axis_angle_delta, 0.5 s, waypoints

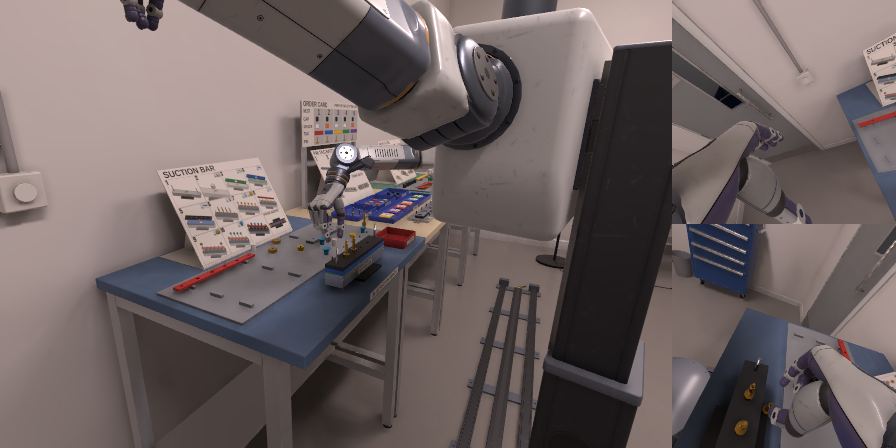R 466 -62 965, -25 2 -97, 6 100 0, 16, tips 15 25 124, 15 68 126, 6 43 74, -10 40 66, -22 39 59. L 353 353 1378, 0 0 -100, -88 -48 0, 96, tips 15 12 123, 21 -106 124, 4 -106 125, -13 -107 122, -28 -104 102. Base. Camera -115 624 1257, 62 -74 -28, -77 -64 1

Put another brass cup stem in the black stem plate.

right position: 0.2 0.4 -9.1; rotation: -0.27 -0.15 0.95 1.5; gripper: 1.5; thumb: 0.0 0.0 0.0; index: 0.0 0.0 0.0; middle: 0.0 0.0 0.0; ring: 0.0 0.0 -0.1; little: 0.0 0.0 0.0
left position: 0.0 0.0 0.0
